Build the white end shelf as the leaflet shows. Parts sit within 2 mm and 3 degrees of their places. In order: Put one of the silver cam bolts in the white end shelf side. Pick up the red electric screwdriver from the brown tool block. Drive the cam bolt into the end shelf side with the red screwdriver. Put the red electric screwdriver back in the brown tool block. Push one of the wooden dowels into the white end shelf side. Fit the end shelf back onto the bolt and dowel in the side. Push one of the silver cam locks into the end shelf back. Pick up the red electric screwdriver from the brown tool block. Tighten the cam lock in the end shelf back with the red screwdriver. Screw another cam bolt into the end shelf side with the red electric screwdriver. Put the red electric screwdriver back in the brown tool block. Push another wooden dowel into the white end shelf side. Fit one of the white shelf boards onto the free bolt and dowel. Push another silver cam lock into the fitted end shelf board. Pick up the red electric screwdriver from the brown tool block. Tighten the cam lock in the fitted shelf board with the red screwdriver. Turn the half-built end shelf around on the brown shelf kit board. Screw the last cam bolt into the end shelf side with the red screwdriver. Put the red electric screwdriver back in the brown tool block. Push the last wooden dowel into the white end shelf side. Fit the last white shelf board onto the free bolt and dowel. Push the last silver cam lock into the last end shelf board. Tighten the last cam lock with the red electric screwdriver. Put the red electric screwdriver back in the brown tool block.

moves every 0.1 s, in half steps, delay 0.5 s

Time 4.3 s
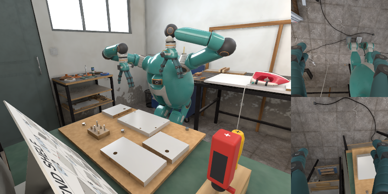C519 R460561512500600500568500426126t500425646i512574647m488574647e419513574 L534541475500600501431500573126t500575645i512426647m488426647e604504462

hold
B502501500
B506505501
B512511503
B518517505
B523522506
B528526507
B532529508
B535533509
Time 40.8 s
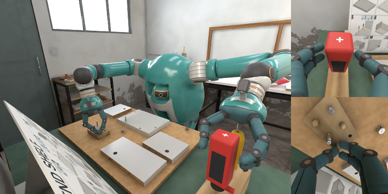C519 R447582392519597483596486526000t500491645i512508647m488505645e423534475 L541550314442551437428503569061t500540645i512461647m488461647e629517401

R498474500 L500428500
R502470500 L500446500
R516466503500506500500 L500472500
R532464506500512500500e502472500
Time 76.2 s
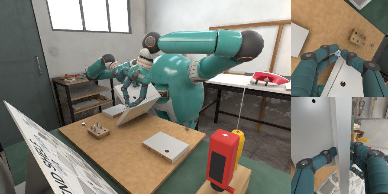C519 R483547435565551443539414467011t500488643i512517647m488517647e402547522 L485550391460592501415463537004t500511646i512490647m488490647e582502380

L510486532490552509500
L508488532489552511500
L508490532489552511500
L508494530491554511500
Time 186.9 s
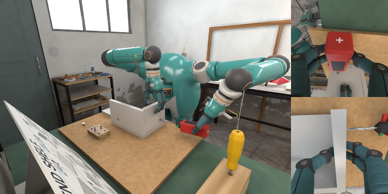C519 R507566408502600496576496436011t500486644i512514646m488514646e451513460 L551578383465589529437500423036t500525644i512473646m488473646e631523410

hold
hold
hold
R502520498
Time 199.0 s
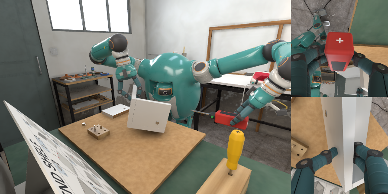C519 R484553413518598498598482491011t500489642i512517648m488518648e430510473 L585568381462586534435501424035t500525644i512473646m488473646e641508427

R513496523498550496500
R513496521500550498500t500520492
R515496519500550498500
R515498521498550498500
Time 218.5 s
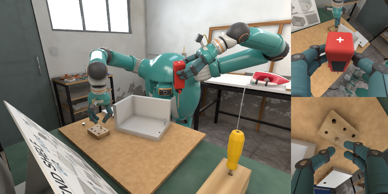C519 R446576405486597521401485500016t500483646i512517647m488516647e441511465 L529526404417554511503486599036t500526645i512473646m488473646e644509430

hold
L500498500500500500500
L500500500i500525493
L500508500498500498500
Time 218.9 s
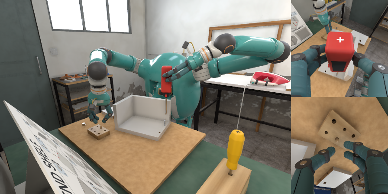C519 R446576404486597521401485500016t500483646i512517647m488516647e441511465 L522531408415550516519500598036t500526645i512473646m488473646e640510425

L502516500
L500516500
L500512498
L500510500
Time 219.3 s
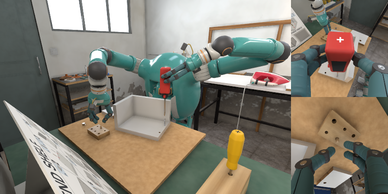C519 R446576404486597521401485500016t500483646i512517647m488516647e441511465 L522531408415550516519500598036t500526645i512473646m488473646e640510425

L500510500
L502508500
L502508500
L500506500
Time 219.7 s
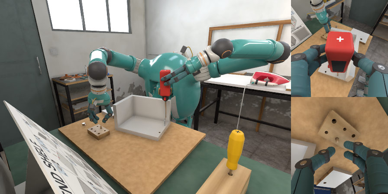C519 R446576405486597521401485500016t500483646i512517647m488516647e441511465 L522535408416551516519501598036t500526645i512473647m488473646e640510425

L500506500
hold
hold
L500500500
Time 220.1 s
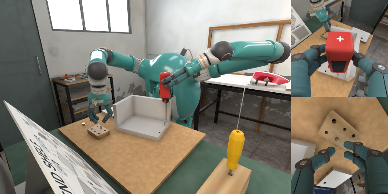C519 R446576405486597521401485500016t500483646i512517647m488516647e441511465 L522537408416551516519501598036t500526645i512473647m488473646e641510425

hold
L500502502
hold
hold
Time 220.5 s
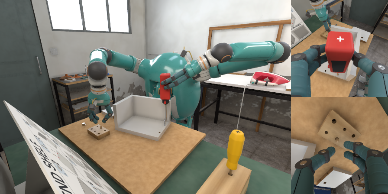C519 R446576404486597521401485500016t500483646i512517647m488516647e441511465 L522538408416551516519501598036t500526645i512473647m488473646e641510425

hold
L500500500
Li500525491
L502502500
hold
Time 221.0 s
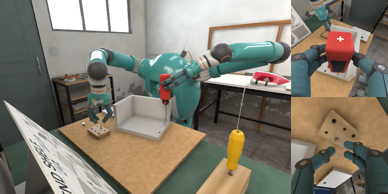C519 R446576404486597521401485500016t500483646i512517647m488516647e441511465 L522538408416551516519501598036t500526645i512473647m488473646e641510425

L500500500
hold
L500500500
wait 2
L500500500
hold
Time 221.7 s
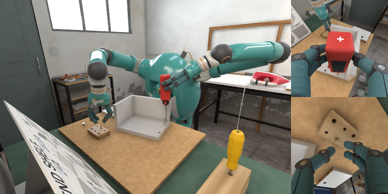C519 R446576404486597521401485500016t500483646i512517647m488516647e441511465 L522539408416551516519501598036t500526645i512473647m488473646e641510425

L500500500
L500500500
hold
L500500500
hold
L502500500
L502502502
hold
L500500500
hold
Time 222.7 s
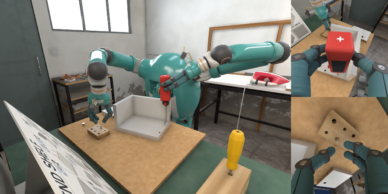C519 R446576404486597521401485500016t500483646i512517647m488516647e441511465 L522540408416551516519501598036t500526645i512473647m488473646e641511425

L500500500
hold
hold
hold
L500488500
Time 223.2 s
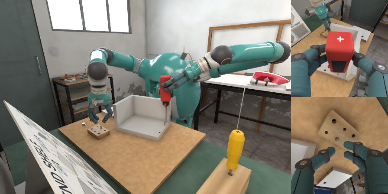C519 R446576404486597521401485500016t500483646i512517647m488516647e441511465 L522540408416551516519501598036t500526645i512473647m488473646e641510425

L500476500
L500470500
L502470500
L500472502
L500476502
L500484500
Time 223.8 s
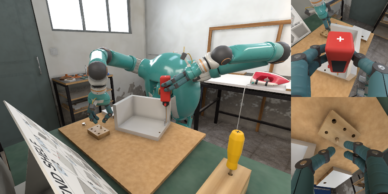C519 R446576404486597521401485500016t500483646i512517647m488516647e441511465 L522539408416551516519501598036t500526645i512473647m488473646e641510425

hold
hold
hold
L500508502500500502500
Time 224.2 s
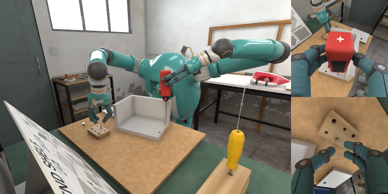C519 R446576405486597521401485500016t500483646i512517647m488516647e441511465 L522533408416551516519501598036t500526645i512473647m488473646e641510425

L500516502502500504500
L500516500
L500512500
L500510500i500526490m500527490
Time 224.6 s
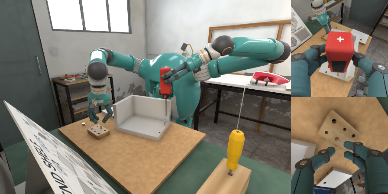C519 R446576404486597521401485500016t500483646i512517647m488516647e441511465 L522532408416551516519501598036t500526645i512473647m488473646e640510425

L500510500
L500512500
L500516500
L500516500
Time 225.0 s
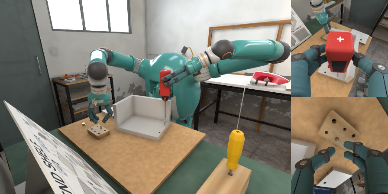C519 R446576404486597521401485500016t500483646i512517647m488516647e441511465 L522535408415549516519500598035t500526645i512473647m488473646e641510425

L502516502
L500516502
L500516502
L500516500
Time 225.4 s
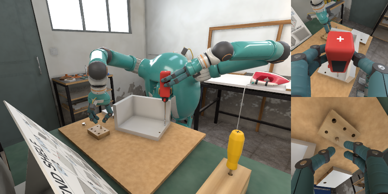C519 R446575405486597521401485500016t500483646i512517647m488516647e441511465 L522536408414549516518501598035t500526645i512474646m488474646e641510425

L500516500
hold
L500516502
L500516502i500525491m500525491
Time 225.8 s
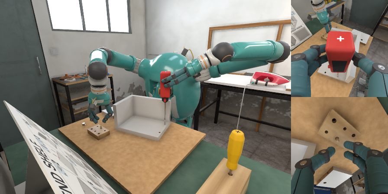C519 R446576405486597521401485500016t500483646i512517647m488516647e441511465 L522536408414549515518501598035t500526645i512474646m488474645e641510426

hold
L500516500
L500516500
hold
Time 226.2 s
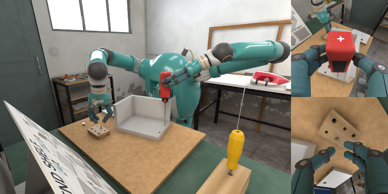C519 R446576405486597521401485500016t500483646i512517647m488516647e441511465 L522536408414549515518500598035t500527645i512474646m488474645e641510426

L500518502
hold
hold
Lt500468485m500524492
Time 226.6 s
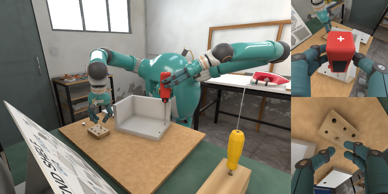C519 R446575405486597521401485500016t500483646i512517647m488516647e441511465 L522537408414549515517500598035t500527645i512474646m488474645e641510426

L500518500
hold
hold
L498518500
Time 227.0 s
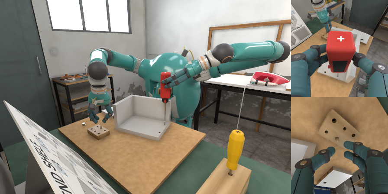C519 R446575405486597521401485500016t500483646i512517647m488516647e441511465 L522537408414549515517500598035t500527645i512474646m488474645e641510426

hold
L500518502
L500518502
hold
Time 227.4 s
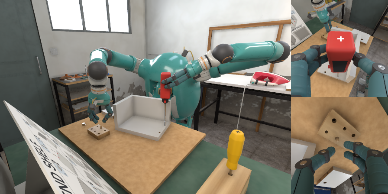C519 R446575405486597521401485500016t500483646i512517647m488516647e441511465 L522537408414549515517500599035t500527645i512474646m488474645e641510426

L500520500
hold
hold
L498520502
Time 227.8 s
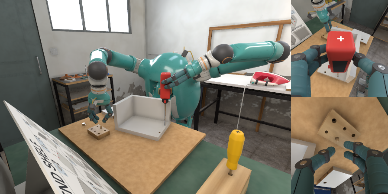C519 R446575405486597521401485500016t500483646i512517647m488516647e441511465 L522537408414549515517500599035t500527645i512474646m488474645e642510426

hold
L500520502
L500520500
hold
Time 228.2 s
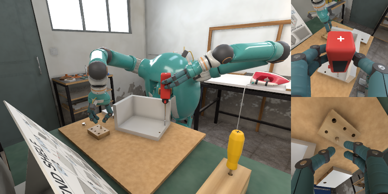C519 R446575405486597521401485500016t500483646i512517647m488516647e441511465 L522537408414549515517500599035t500527645i512474646m488474645e642510426

hold
L500510502500504498500
L500498502500502498500
L500488500500500500500
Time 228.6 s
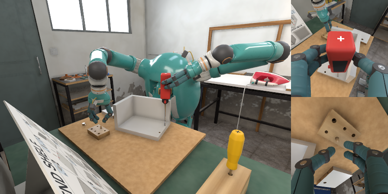C519 R446575405486597521401485500016t500483646i512517647m488516647e441511465 L522538408414548514517500599035t500527645i512474646m488475645e642510426

R500500500 L502476496498498500500
L507466476498488500500
L512464453500480500500
L516468427500474500500
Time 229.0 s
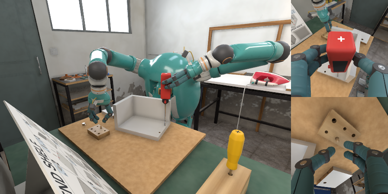C519 R446576405486597521401485500016t500483646i512517647m488516647e441511465 L522537408414549514517500599035t500527645i512474646m488474645e642510427

L517474411500474500500
L519476403500474500500
L519480403500474500500
L519484403500476500500
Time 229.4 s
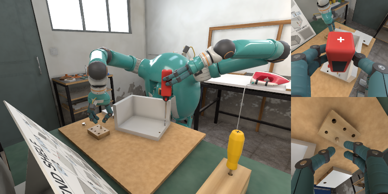C519 R446575405486597521401485500016t500483646i512517647m488516647e441511465 L523531403413549507508500600035t500526645i512474646m488474646e642509428

L519486403498476500500
L519488401498476500500
L519490401500476500500
L519492403500476500500
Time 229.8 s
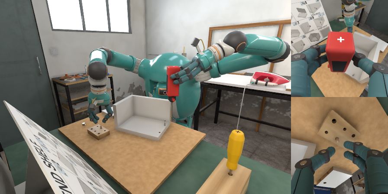C519 R446575405486597521401485500016t500483646i512517647m488516647e441511465 L528526380414549489487500599035t500526645i512474646m488474646e641510426

L519494403500476500500
L519496401498476500500e472504471
L519498401498476500500e470502472
L519498403498474500500e468510468
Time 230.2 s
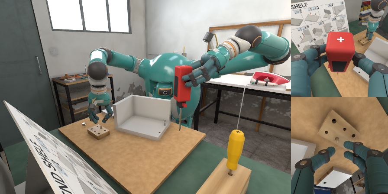C519 R446575405486597521401485500016t500483646i512517647m488516647e441511465 L532524361417550476472500596035t500526645i512474646m488474646e637512420

L519506403500474500500e466512468
L519514407500472500500
L516518415500472500500
L511526439500476500500
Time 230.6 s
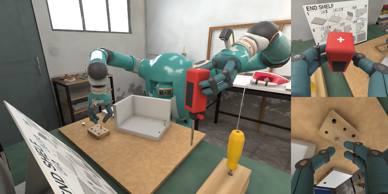C519 R446576405486597521401485500016t500483646i512517647m488516647e441511465 L536523339422549461456501590035t500526645i512474646m488474646e631513413

L506526464498482500500
L503516486
L502504498
Lt500469487m500526491
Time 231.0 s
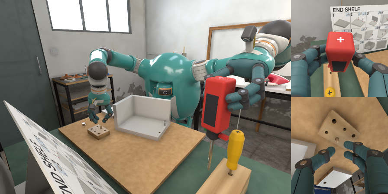C519 R446576405486597521401485500016t500483646i512517647m488516647e441511465 L541527318432550447439501579035t500526645i512474646m488474646e624516407

hold
L500500502500498500500
L498510502502492500500
L496520502504490498500
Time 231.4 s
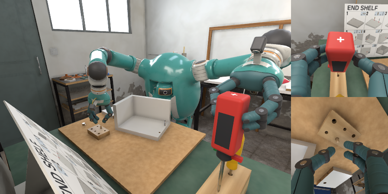C519 R446576405486597521401485500016t500483646i512517647m488516647e441511465 L542530313436550441433501574035t500526645i512474646m488474646e623517406

L496528502502492498500
L498530502
L500540500
L500546500
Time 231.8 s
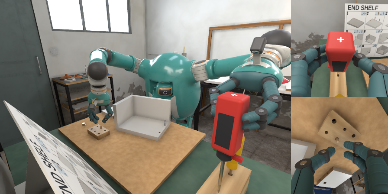C519 R446576405486597521401485500016t500483646i512517647m488516647e441511465 L541532313438551440430501572035t500526645i512474646m488474646e623517406

L500550500
L500546502
L500536502
L500526500
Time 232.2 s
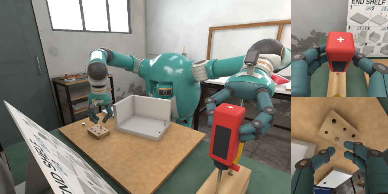C519 R446576405486597521401485500016t500483646i512517647m488516647e441511465 L541539313440551438429501570035t500526645i512474646m488474646e623518406

L500512500
L500504502
hold
hold
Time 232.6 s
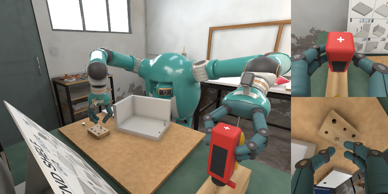C519 R446576405486597521401485500016t500483646i512517647m488516647e441511465 L541549314440551438429501570035t500526645i512474646m488474646e624520406

L500500500t500476491i500519494m500520494
Lt500492498i500507499m500507499
Lt500501500i500499500m500499500
Lt500502500i500498500m500498500
Lt500503500i500497500m500497500
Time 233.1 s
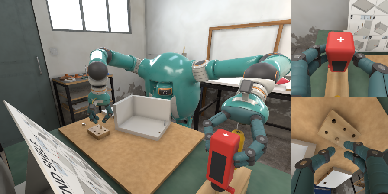C519 R446576405486597521401485500016t500483646i512517647m488516647e441511465 L541550314440551438429501570036t500527645i512473646m488473646e624520406

Lt500503500i500496500m500496500
L500500500t500511500i500490500m500490500
hold
Lt500507500
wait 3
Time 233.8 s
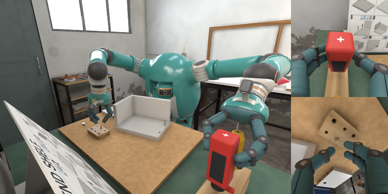C519 R446576405486597521401485500016t500483646i512517647m488516647e441511465 L541550314440551438429501570045t500531645i512469646m488469646e624520406

hold
R500512502500498500500t500501500i500498500m500498500
R500524502
R500528502498498500500m500499500
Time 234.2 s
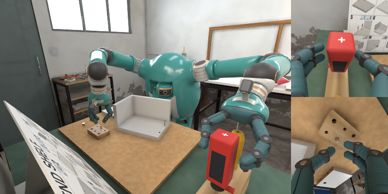C519 R446576405486597521401485500016t500483646i512517647m488516647e441511465 L541550314440551438429501570061t500540645i512461646m488461646e624520406

R502524500t500501500
R500514500
hold
R500500500
hold
